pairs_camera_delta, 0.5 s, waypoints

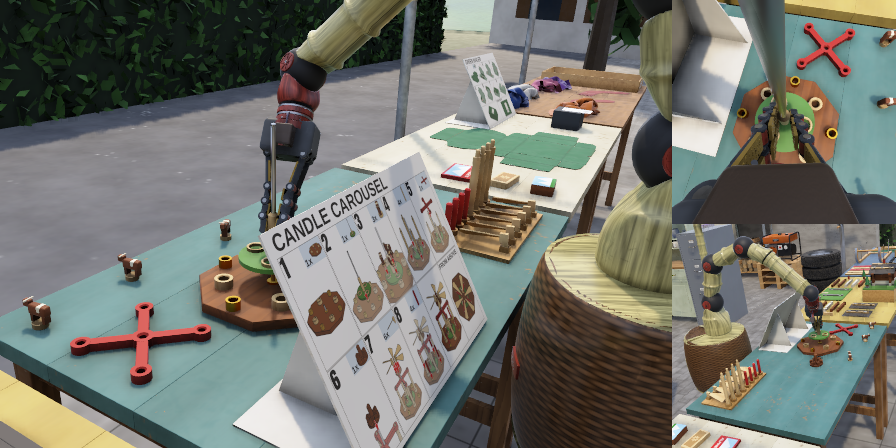R -104 0 969, -17 97 -16, -96 -13 23, 17. Base. Camera 500, 5 -93 -38

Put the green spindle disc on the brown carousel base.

position x=-2 y=+13 z=+6 rotation rx=+0.0 ry=+0.4 rz=+0.5 grip=-16 | base forward=+0 left=+0 turn_left=+0.0
